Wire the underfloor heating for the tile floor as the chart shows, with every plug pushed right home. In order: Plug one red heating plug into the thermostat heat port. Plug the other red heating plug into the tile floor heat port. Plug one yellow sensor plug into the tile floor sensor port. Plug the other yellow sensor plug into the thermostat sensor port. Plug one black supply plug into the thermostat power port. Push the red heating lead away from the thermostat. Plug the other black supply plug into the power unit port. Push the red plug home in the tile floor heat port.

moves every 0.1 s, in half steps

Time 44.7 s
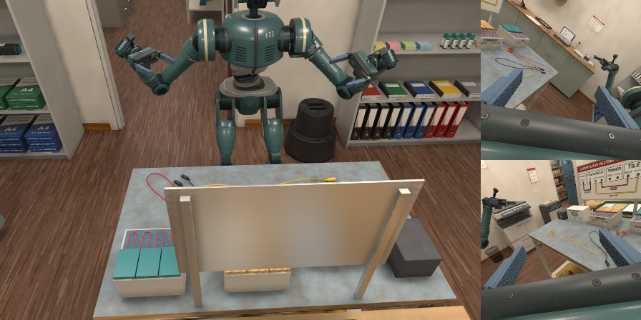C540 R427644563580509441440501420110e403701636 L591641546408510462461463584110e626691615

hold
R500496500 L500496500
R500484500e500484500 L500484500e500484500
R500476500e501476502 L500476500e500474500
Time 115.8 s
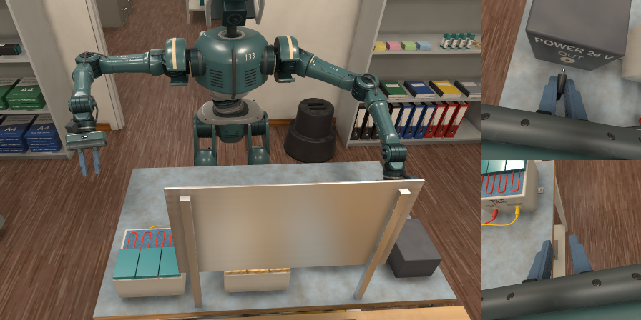C540 R385683453515576437403500477026e359642560 L629719441504583444400500493012e616652542

L496500488
L498500488
L500500490
L500500490
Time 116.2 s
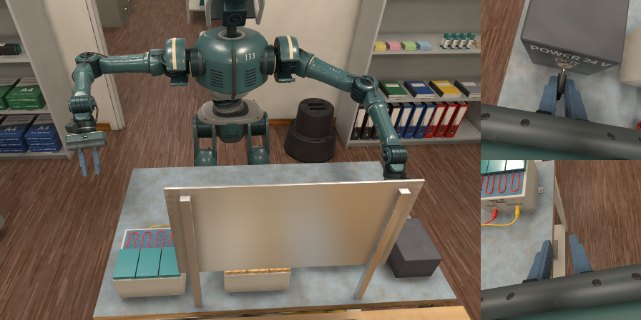C540 R385683453515576437403500477026e359642560 L629719438504583444400500493012e615653540

L501500489
L501500489
L500500490
L501500489
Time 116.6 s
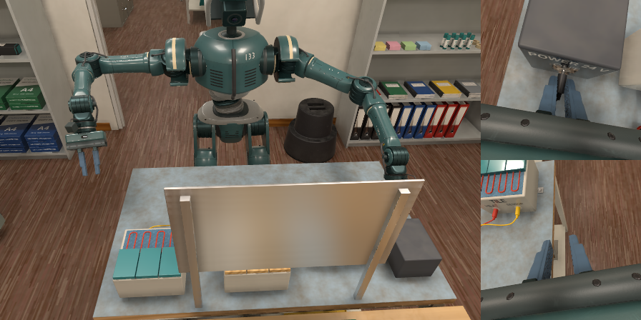C540 R385682453515576437403500477026e359642560 L629719436504583445400500493012e613653538

L502500486
L502500483497500500500
L504500482
L502500480
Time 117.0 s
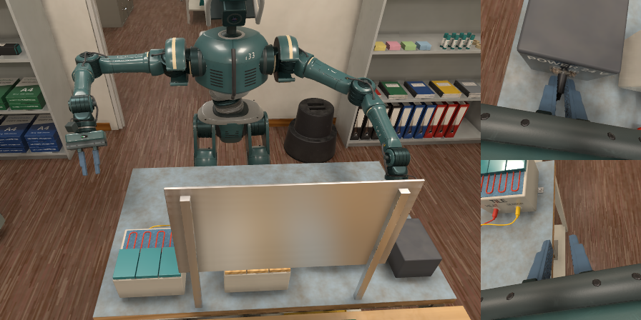C540 R385682453515576437403500477026e359642560 L629719435503584445400499494012e612654536

L503500478
L503498488
L501498492
L502498493
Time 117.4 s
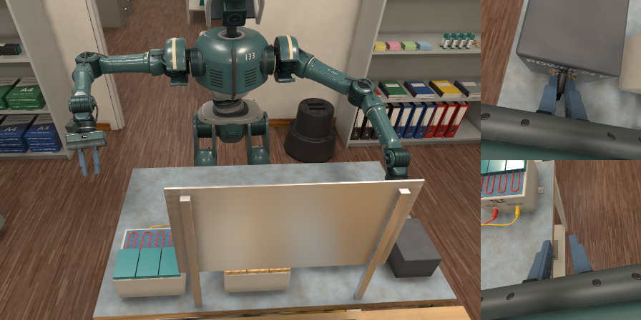C540 R385682453515576437403500477026e359642560 L629719435503584445400500493012e612654535

hold
hold
L500500500500500500500
hold
hold
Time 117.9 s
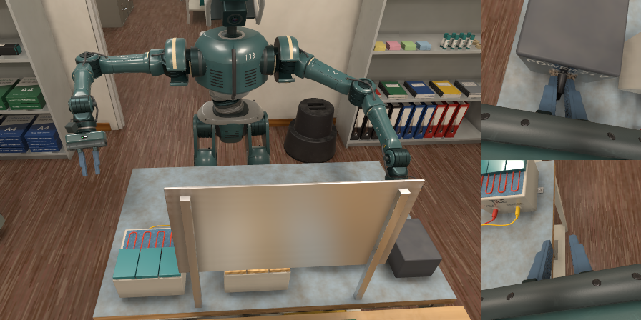C540 R385682453515576437403500477026e359642560 L629719435503583445400500493012e612654536

hold
L499502498500500500513
hold
hold
hold
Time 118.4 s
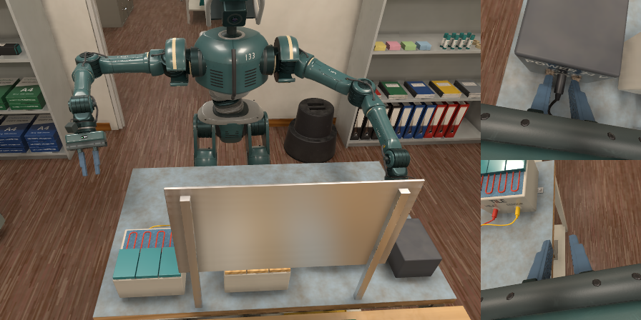C540 R385683453515576437403500477026e359642560 L628719435503583445400500493025e612654536

L501490504
L502466519497500500500
L501436537
L497410561497500500500
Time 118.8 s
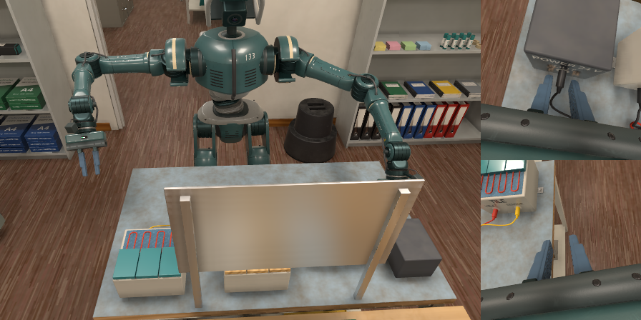C540 R385683453515576437403500477026e359642560 L629714437504583444400500493025e616650542

L493398575497500500534
L495402578497500500500
L496416569497500500500
L495436552497500500500
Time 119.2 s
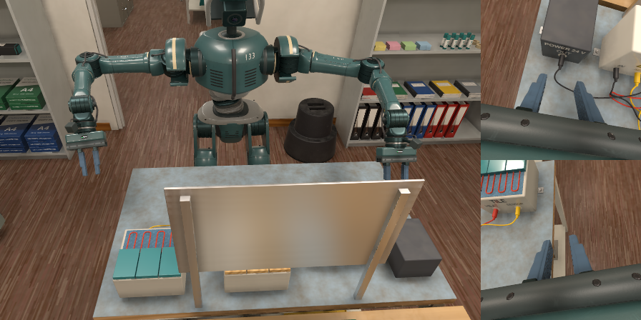C540 R385683453515576437403500477026e359642560 L628692454505581441400501493047e625643561

L496458534
L498480517
hold
hold
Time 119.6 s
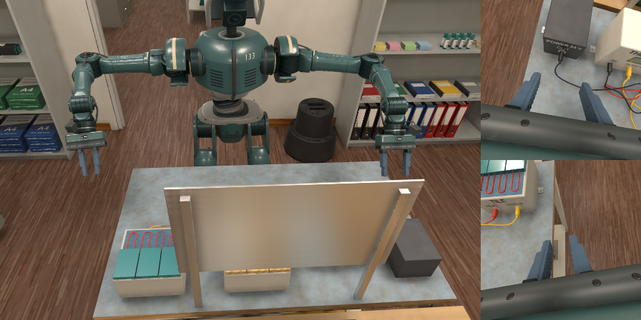C540 R385683453515576437403500477026e359642560 L627686459505581441400501493059e626642566

R525506493501502502500
R554512485503504500500
R585520476506506501500
R604524471507508502500
